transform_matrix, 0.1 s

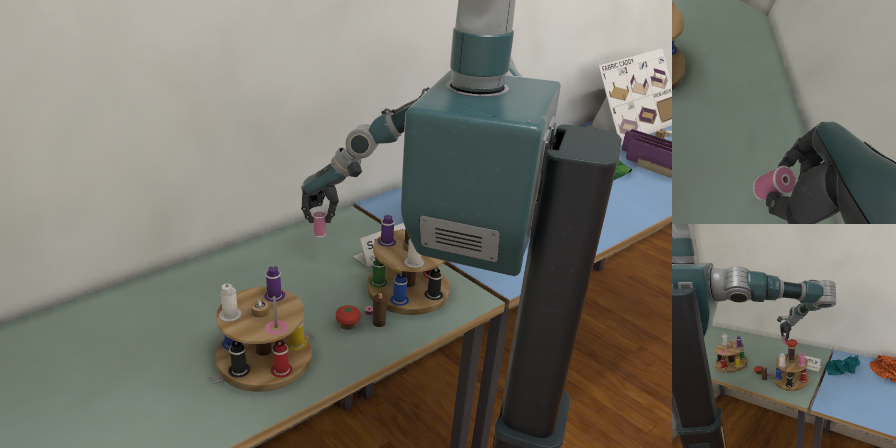R 479 -390 150, 0 0 -100, 92 39 0, 14, tips 15 26 124, 16 65 125, 7 44 63, -10 42 56, -22 41 51. Base. Camera -110 793 885, 36 -79 -50, -91 -41 -1
matrix: -0.394 0.919 0.000 0.479 0.919 0.394 0.000 -0.390 0.000 0.000 -1.000 0.150; gripper: 0.014; thumb: 0.015 0.026 0.124; index: 0.016 0.065 0.125; middle: 0.007 0.044 0.063; ring: -0.010 0.042 0.056; little: -0.022 0.041 0.051
base: 0.000 0.000 0.000

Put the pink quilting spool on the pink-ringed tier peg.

matrix: -0.473 0.881 -0.003 0.477 0.881 0.473 0.005 -0.338 0.006 0.000 -1.000 0.174; gripper: 0.000; thumb: 0.016 0.039 0.121; index: 0.017 0.053 0.122; ring: -0.011 0.043 0.056; little: -0.021 0.042 0.051
